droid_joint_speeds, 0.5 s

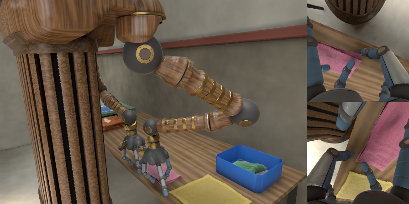R joints 30 63 -136 131 36 -84 146, 286 -54 38, 8 -4 -100, 88 -46 9, 34, tips 0 -27 179, 146 0 157, 0 27 179, -146 0 157. L joints 61 64 -145 137 27 -77 69, 298 160 39, 8 -4 -100, -88 46 -9, 33, tips 0 27 179, 145 0 159, 0 -26 179, -144 0 159. Torso joints 459. Base. Camera -314 -770 649, 62 76 -22, 77 -64 -4

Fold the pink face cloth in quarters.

[0.17, 0.24, 0.01, 0.23, 0.19, 0.15, -0.20, 0.82, 0.000, 0.000, 0.000, 0.000, 0.000, 0.000, 0.000, 0.000, 0.000, 0.000, 0.000, 0.000, -0.06, 0.26, 0.16, 0.15, 0.37, 0.00, -0.22, 0.83, 0.000, 0.000, 0.000, 0.000, 0.000, 0.000, 0.000, 0.000, 0.000, 0.000, 0.000, 0.000, -0.001, 0.000, 0.000, 0.000]
